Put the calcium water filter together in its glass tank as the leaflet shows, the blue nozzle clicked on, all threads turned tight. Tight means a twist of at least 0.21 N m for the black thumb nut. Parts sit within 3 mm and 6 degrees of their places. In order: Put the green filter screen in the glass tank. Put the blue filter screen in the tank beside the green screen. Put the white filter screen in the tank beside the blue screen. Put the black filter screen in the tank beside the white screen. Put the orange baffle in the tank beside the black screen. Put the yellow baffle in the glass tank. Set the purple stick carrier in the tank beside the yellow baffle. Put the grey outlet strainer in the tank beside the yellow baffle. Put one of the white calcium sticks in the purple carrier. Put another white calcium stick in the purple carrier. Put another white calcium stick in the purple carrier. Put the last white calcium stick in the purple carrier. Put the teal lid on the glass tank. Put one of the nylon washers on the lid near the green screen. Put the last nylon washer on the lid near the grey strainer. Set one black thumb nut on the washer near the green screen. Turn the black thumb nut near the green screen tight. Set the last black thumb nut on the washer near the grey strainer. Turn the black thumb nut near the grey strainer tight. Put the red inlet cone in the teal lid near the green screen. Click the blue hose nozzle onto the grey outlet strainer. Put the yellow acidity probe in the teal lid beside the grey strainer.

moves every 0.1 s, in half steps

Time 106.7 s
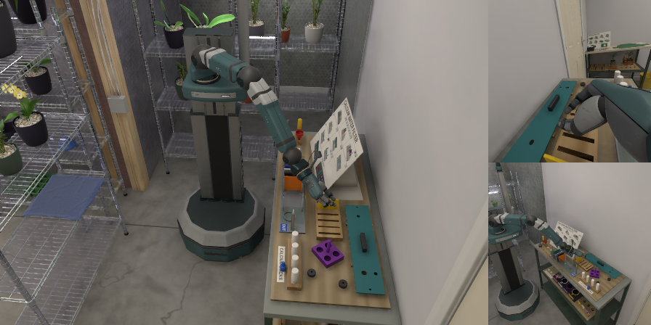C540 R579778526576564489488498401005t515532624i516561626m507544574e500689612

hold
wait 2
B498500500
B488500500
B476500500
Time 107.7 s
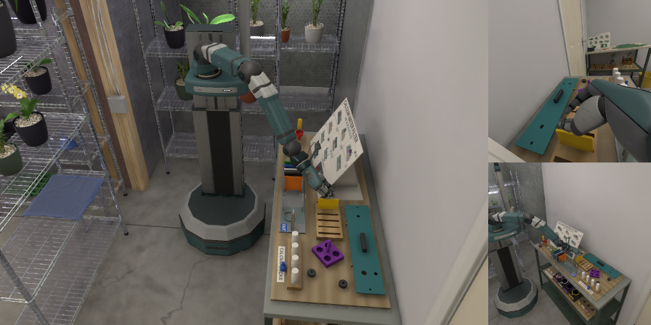C540 R580777538576564489487498401005t515532624i516561626m507544574e501689624

hold
hold
hold
hold
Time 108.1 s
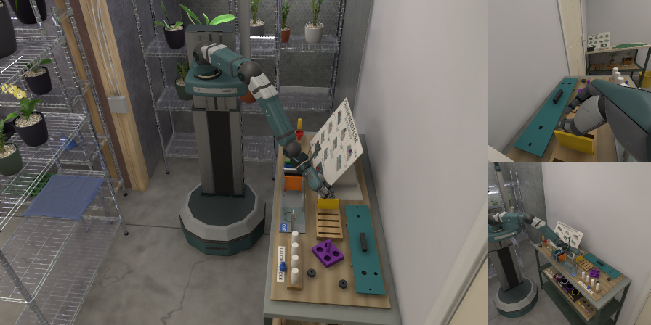C540 R580777537576564489487498401005t515532624i516561626m507544574e501689623

hold
hold
hold
hold
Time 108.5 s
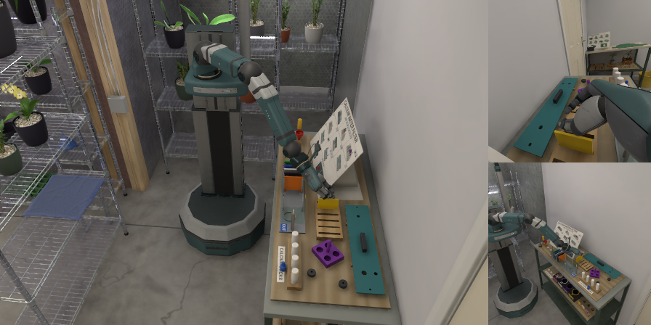C540 R580778537576564489487498401005t515532624i516561626m507544574e501689623

hold
hold
R500516508
R500532516500498500500
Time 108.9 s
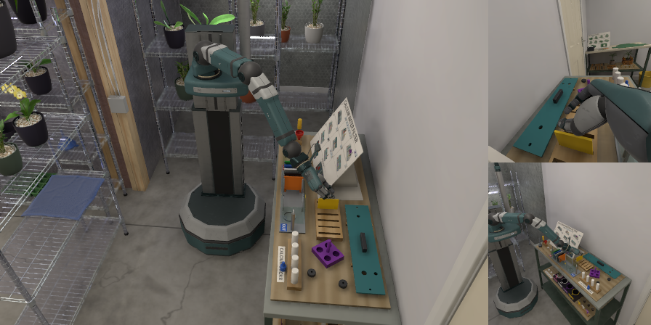C540 R580779537576564489488498401005t515532624i516561626m507544574e501690623

R500536516
R500530510500498502500
R500524506
R500524502
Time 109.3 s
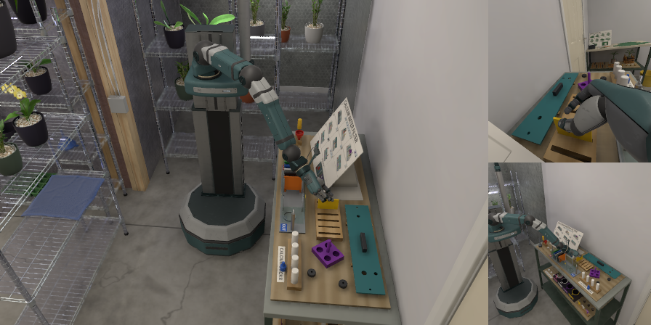C540 R580786540576565490489498401005t515532624i516561626m507544574e501694623

R500520500
R500518500
R500508500
hold
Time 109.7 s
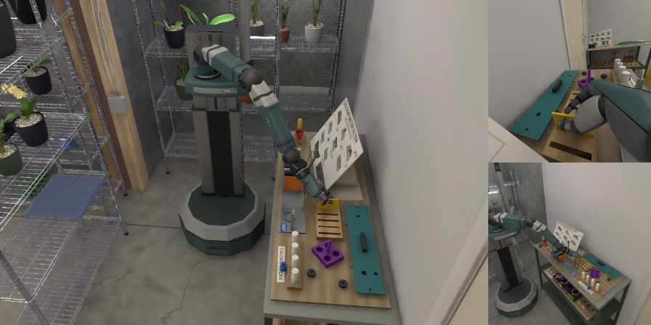C540 R580789540576565490489498401005t515532624i516561626m507544574e501698624

hold
Rt500505500i500495500
hold
Rt500505500i501494500
Rt500505500i501494500
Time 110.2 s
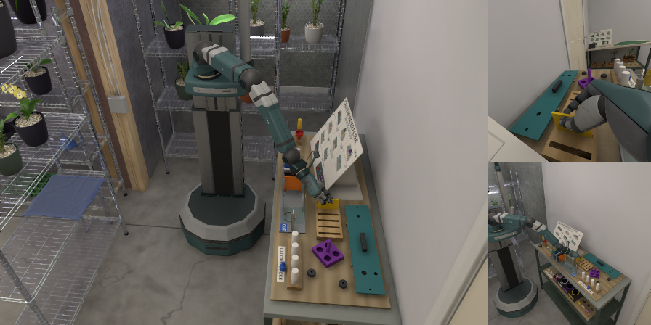C540 R580789540576565490489498401000t515537624i516557626m507544574e501697624

Rt500504500i501494500
Rt500501500i500497499
Rt500503499i501495498m500500498
Rt500504498m500500497
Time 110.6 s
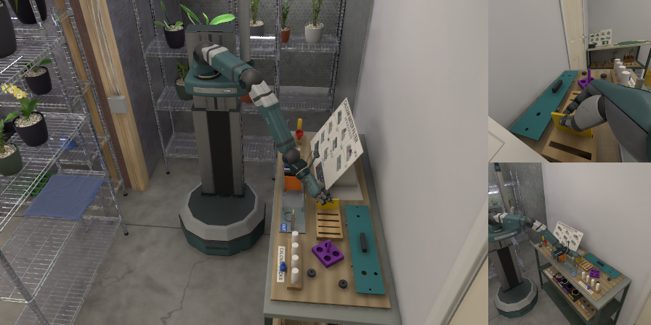C540 R580789540576565490489498401000t515537625i516554626m507544574e501697623

Rt500506498i501494498
Rm500500497
hold
Rm500500497
hold
R500498500
R500482500
